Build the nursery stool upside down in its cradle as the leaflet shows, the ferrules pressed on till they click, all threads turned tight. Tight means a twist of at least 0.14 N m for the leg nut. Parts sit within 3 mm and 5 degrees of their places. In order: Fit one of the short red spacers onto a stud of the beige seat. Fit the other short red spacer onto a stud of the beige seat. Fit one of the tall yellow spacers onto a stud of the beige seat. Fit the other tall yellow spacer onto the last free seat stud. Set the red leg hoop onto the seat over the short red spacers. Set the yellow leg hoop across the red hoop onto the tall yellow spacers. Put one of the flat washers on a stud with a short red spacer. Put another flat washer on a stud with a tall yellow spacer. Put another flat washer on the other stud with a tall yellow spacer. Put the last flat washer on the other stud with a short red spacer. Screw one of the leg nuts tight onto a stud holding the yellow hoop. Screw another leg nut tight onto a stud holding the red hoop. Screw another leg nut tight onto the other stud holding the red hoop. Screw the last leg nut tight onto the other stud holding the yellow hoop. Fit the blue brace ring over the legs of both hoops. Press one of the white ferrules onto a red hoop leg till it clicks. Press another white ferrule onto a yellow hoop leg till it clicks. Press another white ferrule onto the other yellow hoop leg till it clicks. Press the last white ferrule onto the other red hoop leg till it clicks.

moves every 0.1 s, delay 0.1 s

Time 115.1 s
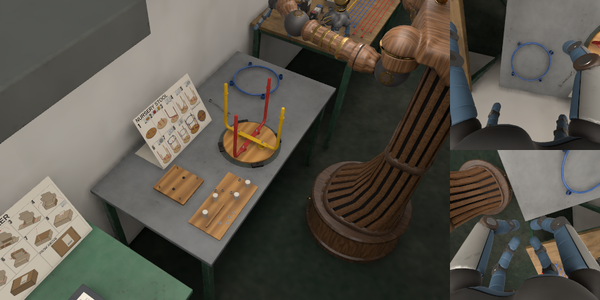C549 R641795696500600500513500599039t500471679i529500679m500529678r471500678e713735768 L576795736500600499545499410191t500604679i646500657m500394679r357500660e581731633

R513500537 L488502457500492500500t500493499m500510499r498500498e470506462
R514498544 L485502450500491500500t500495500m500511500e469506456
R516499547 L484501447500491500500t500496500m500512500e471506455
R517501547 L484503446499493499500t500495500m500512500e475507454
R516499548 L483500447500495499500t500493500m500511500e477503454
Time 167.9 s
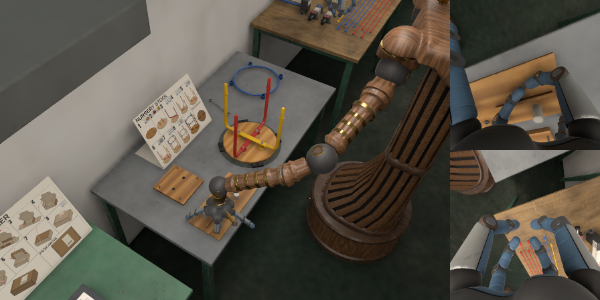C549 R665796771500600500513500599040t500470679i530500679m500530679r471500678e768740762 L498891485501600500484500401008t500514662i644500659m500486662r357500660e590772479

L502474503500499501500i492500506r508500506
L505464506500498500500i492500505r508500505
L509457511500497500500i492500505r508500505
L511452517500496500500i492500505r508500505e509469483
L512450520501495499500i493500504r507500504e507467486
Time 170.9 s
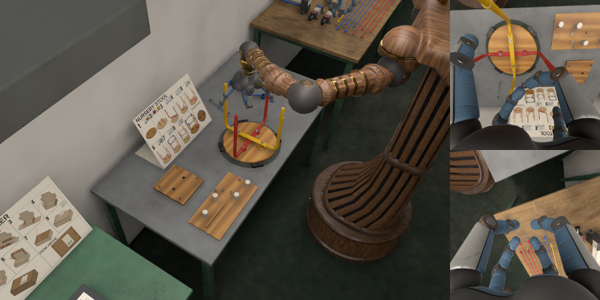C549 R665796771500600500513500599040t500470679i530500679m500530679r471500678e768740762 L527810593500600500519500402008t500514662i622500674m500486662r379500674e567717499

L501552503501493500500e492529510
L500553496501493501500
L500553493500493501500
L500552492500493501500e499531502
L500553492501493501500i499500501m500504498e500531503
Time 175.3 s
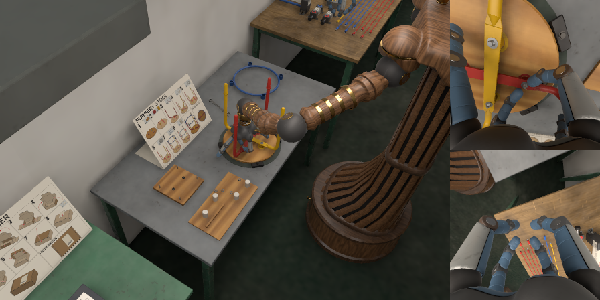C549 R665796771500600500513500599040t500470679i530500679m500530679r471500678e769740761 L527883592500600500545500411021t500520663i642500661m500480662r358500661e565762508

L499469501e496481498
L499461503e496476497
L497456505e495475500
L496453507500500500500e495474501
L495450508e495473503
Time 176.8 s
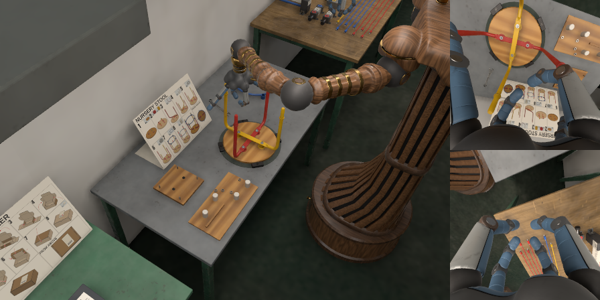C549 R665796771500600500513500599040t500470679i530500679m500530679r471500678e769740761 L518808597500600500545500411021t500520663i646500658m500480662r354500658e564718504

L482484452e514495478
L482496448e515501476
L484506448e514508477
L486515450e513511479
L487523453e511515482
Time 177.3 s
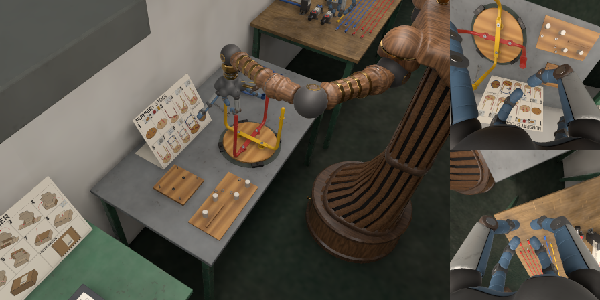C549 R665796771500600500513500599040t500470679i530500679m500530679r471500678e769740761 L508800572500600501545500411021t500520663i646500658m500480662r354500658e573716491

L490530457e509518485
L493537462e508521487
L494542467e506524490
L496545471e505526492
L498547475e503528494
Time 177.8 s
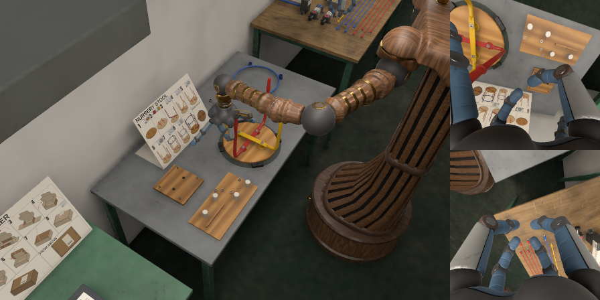C549 R665796771500600500513500599040t500470679i530500679m500530679r471500678e768740762 L502819549501600501545500411021t500520663i646500658m500480662r354500658e579726481

L500549478e502530497
L500550481e503529498
L501550483e502529500
L501549483e500528503
L501552483e502531503
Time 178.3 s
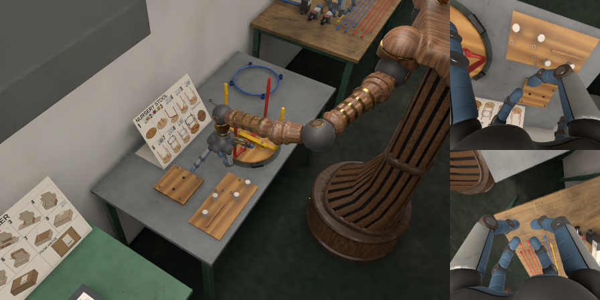C549 R665795771500600500513500599040t500470679i530500679m500530679r471500678e768739762 L501846537501600500545500411021t500520663i646500658m500480662r354500658e581742479

L500551484e501531505
L501550486e502531506
L501545490e499527509
L501536494
L501522498
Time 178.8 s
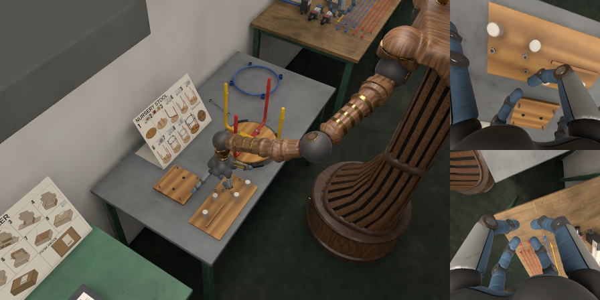C549 R665795771500600500513500599040t500470679i530500679m500530679r471500678e768740762 L501875529501600501545500411021t500520663i646500658m500480662r354500658e582759482

L501508500
L501500500
hold
hold
hold
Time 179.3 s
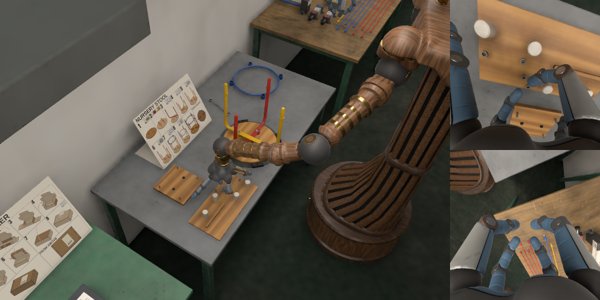C549 R665795771500600500513500599040t500470679i530500679m500530679r471500678e768740762 L501881528500600500545500411021t500520663i646500658m500480662r354500658e582763483

hold
L501499501
hold
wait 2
L501506500
L501513501
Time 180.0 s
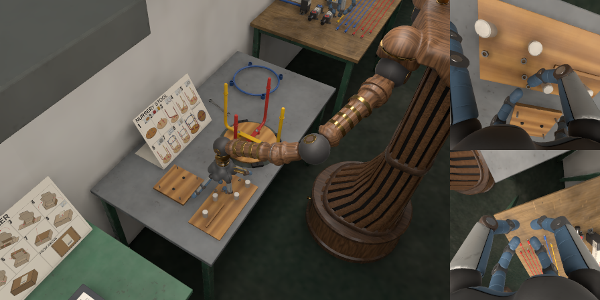C549 R665795771500600500513500599040t500470679i530500679m500530679r471500678e768740762 L501881528500600500545500411021t500520663i646500658m500480662r354500658e582763483

L501516501
L501515500
L502512500
L501507500
hold
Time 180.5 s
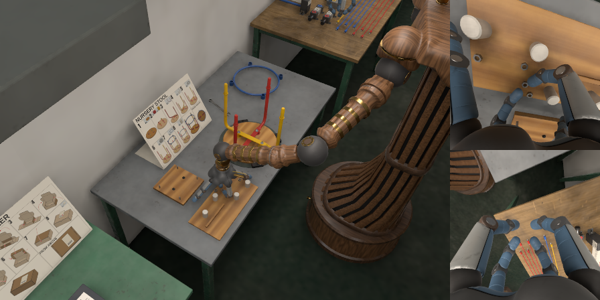C549 R665796771500600500513500599040t500470679i530500679m500530679r471500678e768740762 L501889529500600500545500411021t500520663i646500658m500480662r354500658e582768485

L501500500
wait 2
Lt500495500m500504500
hold
Lt500495500m500505500
Lt500495500m500505500
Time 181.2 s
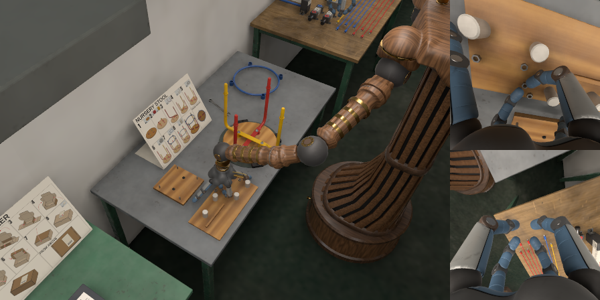C549 R665796771500600500513500599040t500470679i530500679m500530679r471500678e768740762 L501890529500600500545500411013t500516663i646500658m500483663r354500658e582769486

Lt500495500m500505500
Lt500495500m500505500
Lt500499498i499500500m500503497r501500501
Lt500497496i496500504m500506495r505500504
L501498500i493500506r508500507e497496502
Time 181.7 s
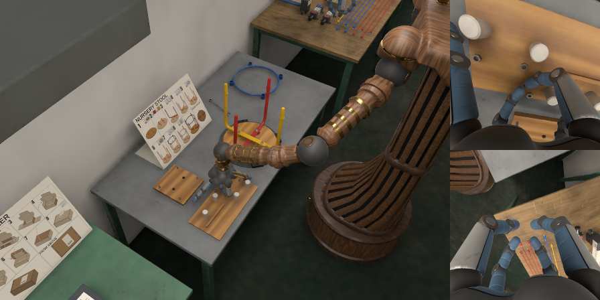C549 R665796771500600500513500599040t500470679i530500679m500530679r471500678e768740762 L501890529500600500545500411008t500513663i644500660m500486663r355500658e582769486

L501490500t500495497i493500505m500506496r508500506
L500480501500501500500i493500505r508500506
L500470504500504500500i493500505m501506496r507500505
L500462511500508500500i492500505r508500505e496479496
L498455517500512500500t500496497i492500505r508500505e492472499
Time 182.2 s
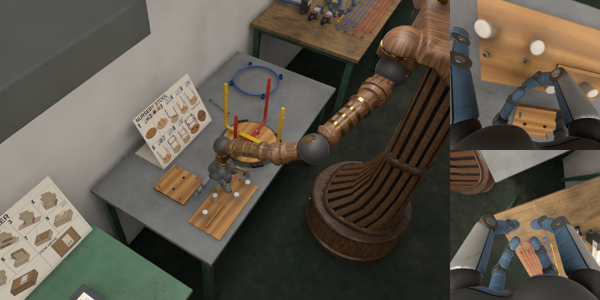C549 R665795771500600500513500599040t500470679i530500679m500530679r471500678e768740762 L501880530500600500541500409008t500513663i633500668m499486663r367500668e582763484

L498451520500515499500e490471502
L497450522500516499500i494500503r506500503e490471504
L498451523501517499500e490472505
L498451523501517499500i496500502r505500502
L497451522500517500500
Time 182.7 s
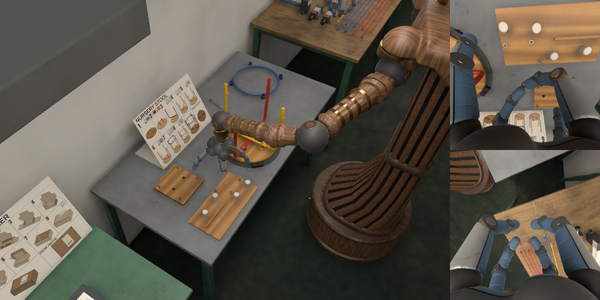C549 R665796771500600500513500599040t500470679i530500679m500530679r471500678e768740762 L499853542500600500513500401006t500512663i623500673m499486663r377500673e578747483

L497451522500517500500e491475509
L498452522500516499500e490474511
Re498500501 L497452522500516499500e490475512
L498453523500517499500e491476513
L499451523500517500500e491477513
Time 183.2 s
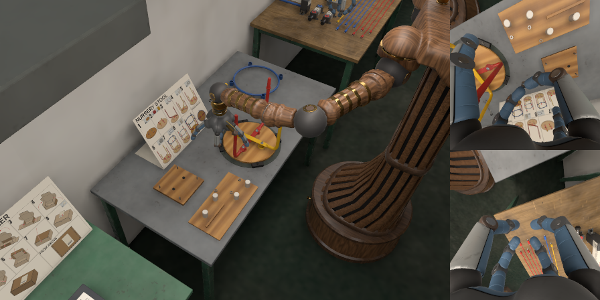C549 R665796771500600500513500599040t500470679i530500679m500530679r471500678e769740762 L497826554500600500480500402006t500512663i622500674m499486663r379500674e574732487

L503452524501517500500e493477512
L509454525501517499500
L519461527500516499500
L527466528500515500500e498481507
L536476527500513500500e500484504
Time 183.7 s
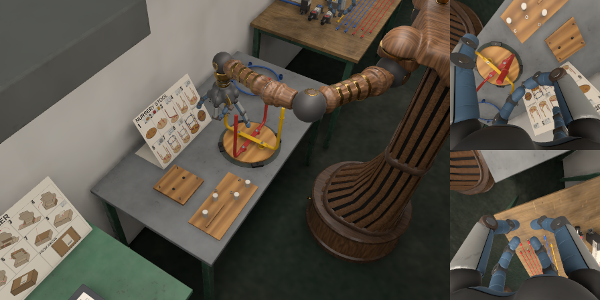C549 R665796771500600500513500599040t500470679i530500679m500530679r471500678e769739762 L502802569500600500450500413006t500512663i622500674m499486663r379500674e572719491

L543486524500510499500e502490500
L547496522501508499500e502495499
L548506521501508499500e501499499
L546516520500511499500
L542525518500513499500
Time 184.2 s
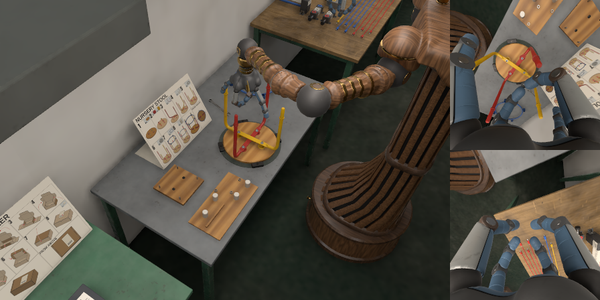C549 R665796771500600500513500599040t500470679i530500679m500530679r471500678e769739762 L526799583499600500434499425006t500512663i622500674m499486663r379500674e574713490

L535534516501515499500
L527541513501517499500e491524507
L521545510500518499500e490525509
L515546507500518500500e491527509
L512548507501518500500e492528509
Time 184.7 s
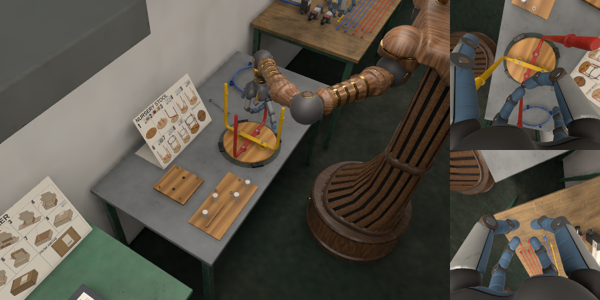C549 R665796771500600500513500599040t500470679i530500679m500530679r471500678e768739762 L542821590500600499413500450006t500512663i622500674m499486663r379500674e570723493

L510548506501518500500
L509547505500518500500
L509545505500518500500
L509543505501516501500e494523513
L508540505501515501500
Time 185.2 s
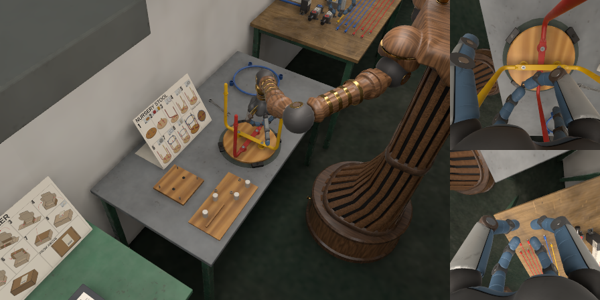C549 R665796771500600500513500599040t500470679i530500679m500530679r471500678e769739761 L547847594501600499401501483006t500512663i622500674m499486663r379500674e567739498

L508535504500513501500
L507530503500511501500
L505525503501509500500
L504521501501507500500
L504519501500506501500
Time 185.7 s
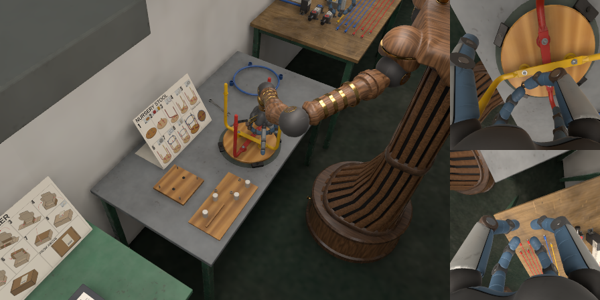C549 R665796771500600500513500599040t500470679i530500679m500530679r471500678e769739762 L550865597501600500400501505006t500512663i622500674m499486663r379500674e565749503

L503518501500505501500
L502513501500503500500t500497498i501500500m500505497r499500500
L501506500i502500499r497500499
hold
hold
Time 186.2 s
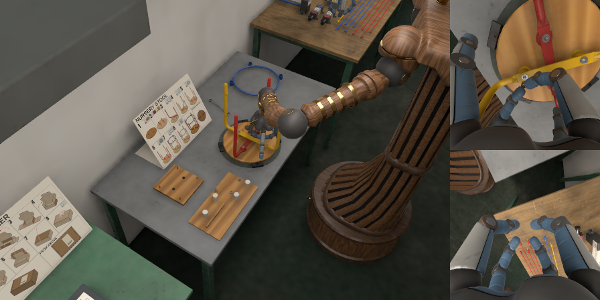C549 R665796771500600500513500599040t500470679i530500679m500530679r471500678e769739761 L551872597501600499401501511006t500512663i623500674m499487663r376500673e564754505

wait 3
L500499498r501500500
Li499500500
Lr501500501
Li498500501r501500501
hold
L501503500
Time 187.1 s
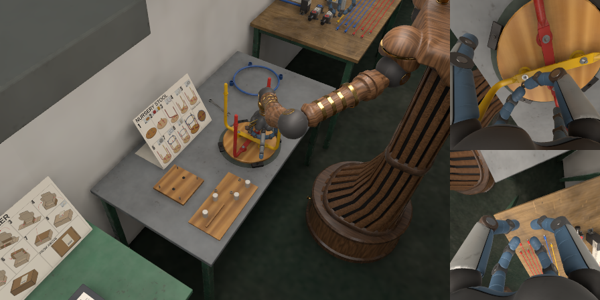C549 R665796771500600500513500599040t500470679i530500679m500530679r471500678e769739761 L551872597500600499401500511006t500512663i622500674m499487663r377500674e564754505

L501508501500501500500
L501511501
L501509500501501500500
L502507499
L501506499
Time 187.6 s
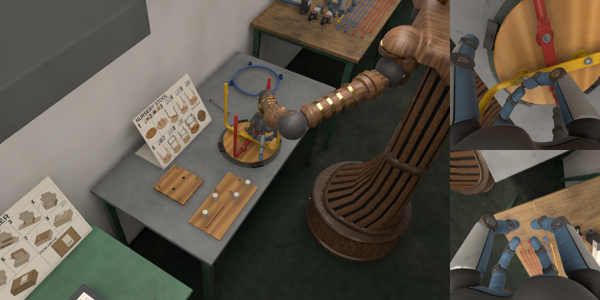C549 R665796771500600500513500599040t500470679i530500679m500530679r471500678e769739761 L551876598501600500401501513006t500512663i621500674m499487663r378500674e565757506

L500505499
hold
L501500499t500496497r501500500
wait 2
Lt500498499m500503499
Lt500500501m500501500
Lt500501500m500499500
Lt500502500m500498500
